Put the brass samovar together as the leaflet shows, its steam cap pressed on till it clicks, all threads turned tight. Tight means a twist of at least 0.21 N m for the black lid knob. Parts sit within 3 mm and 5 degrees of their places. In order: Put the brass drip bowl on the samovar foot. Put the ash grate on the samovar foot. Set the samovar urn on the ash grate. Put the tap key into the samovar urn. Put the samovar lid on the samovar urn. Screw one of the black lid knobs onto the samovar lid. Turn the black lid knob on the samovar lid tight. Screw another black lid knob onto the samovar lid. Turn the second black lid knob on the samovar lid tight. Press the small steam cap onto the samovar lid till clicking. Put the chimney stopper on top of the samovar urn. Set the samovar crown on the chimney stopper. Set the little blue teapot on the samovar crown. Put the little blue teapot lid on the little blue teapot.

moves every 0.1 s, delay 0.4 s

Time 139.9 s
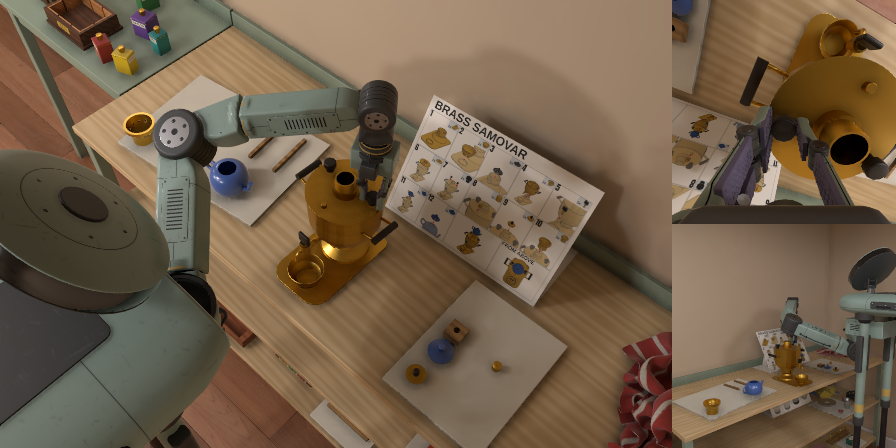C554 R520768463500600500409500542025e432729463

R500501501500556500500e499500500
R500501501500554500500e499500500
R500501501500555500500e500500500
R500501501500555500500e500501500
R500501501501555500500e499498499
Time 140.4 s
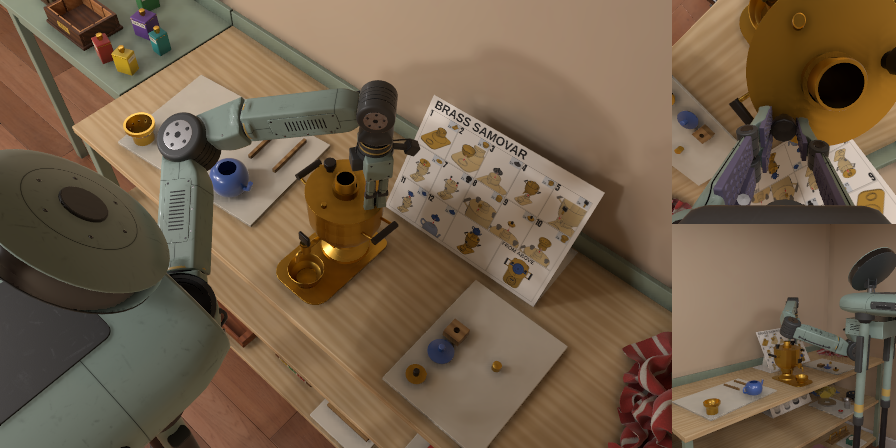C554 R520769463500600500500500600025e433733464

R500501501501555500500
R500501501501555500500e499499500
R500501501501555500500e499499500
R500501500501555500500e499498499
R500501500500555500500e499500500
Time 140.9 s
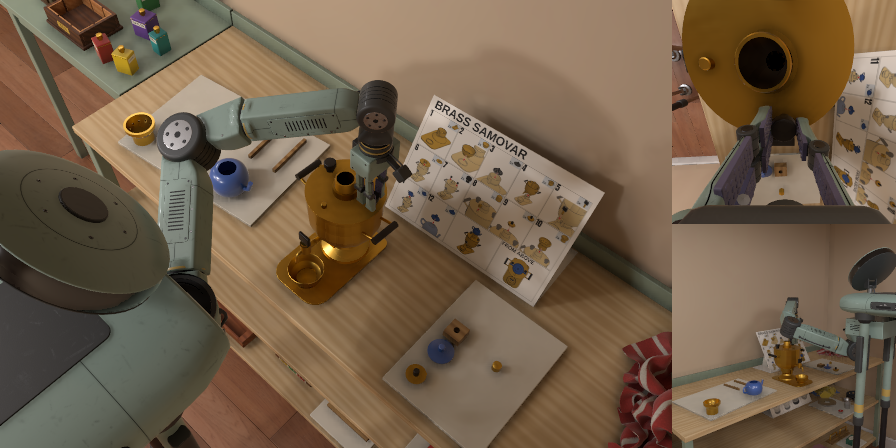C554 R520769462500600500585500553025e433733465

R500501500500556500500e500502501
R500501500501555500500e498500500
R500501500500555500500e500504501
R500501500500551500500
R500501500500533500500
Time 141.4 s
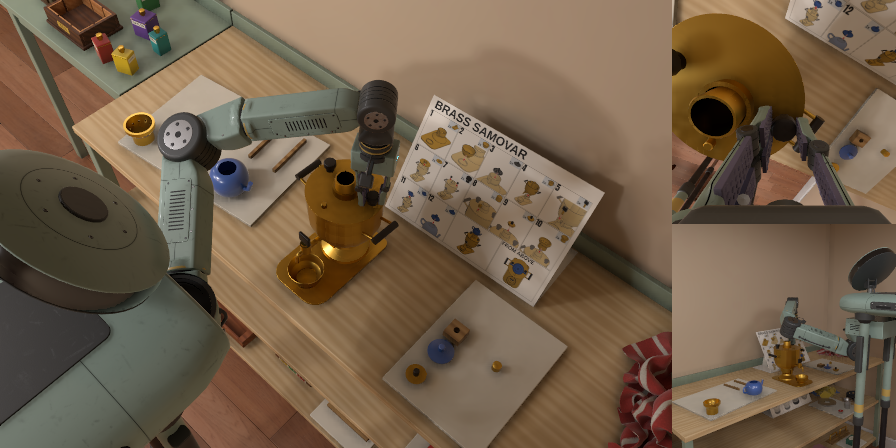C554 R520769463500600500593500464025e433733464

hold
hold
hold
R500501500500500500510
hold
